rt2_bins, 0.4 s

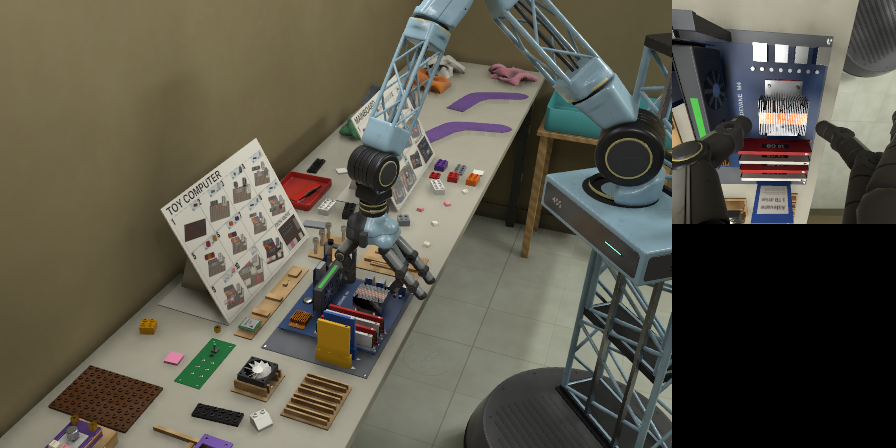R 593 -103 79, -2 2 -100, -76 65 3, 80, tips 0 -53 176, 30 124 157, 0 51 178, -30 123 159. Camera 1098 1171 1015, -27 -82 -50, -95 30 1

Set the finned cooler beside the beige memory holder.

0 128 128 109 128 128 130 120 128 128 128 128 128 128 128 128 128 128 128 128
